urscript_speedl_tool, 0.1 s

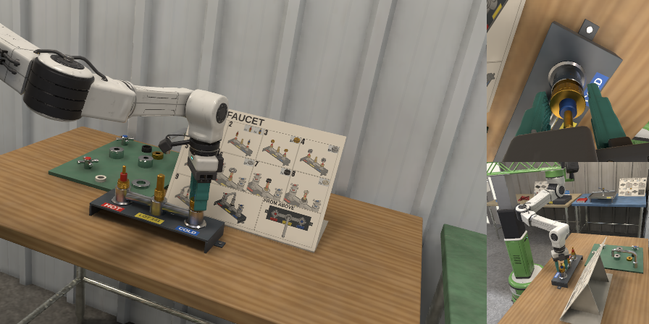R -36 507 1044, 0 100 0, 30 0 -95, 43. Base. Camera 606, 5 35 93, 99 -14 0

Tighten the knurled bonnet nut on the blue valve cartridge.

speedl(in_tool([0.000, 0.000, 0.000, 0.00, 0.01, -1.98]), a=5)
rq_move(138)
set_base([0.000, 0.000, 0.00])
